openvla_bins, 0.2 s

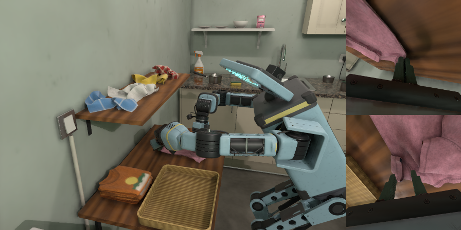R 135 155 1276, -13 98 14, 50 -6 87, 34. L -73 185 1333, -14 47 87, -87 37 -33, 2. Base. Camera 1491, -1 -93 -37

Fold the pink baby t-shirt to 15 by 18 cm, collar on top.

127 134 124 109 132 141 79 128 128 128 128 128 128 0 128 128 128
